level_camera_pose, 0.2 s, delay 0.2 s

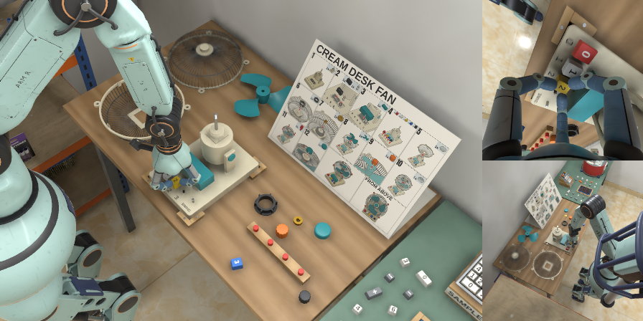R -161 1123 736, 0 100 1, 75 -1 67, 21, tips 0 -18 132, 17 9 133, -17 8 133. Base. Camera 1168, 0 81 58, 100 0 0
R460781434500600501575499567021t500500500i500500500m500500500 B500500500

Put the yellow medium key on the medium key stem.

R460780434500600501574499567019t500500499i500500501m500500501
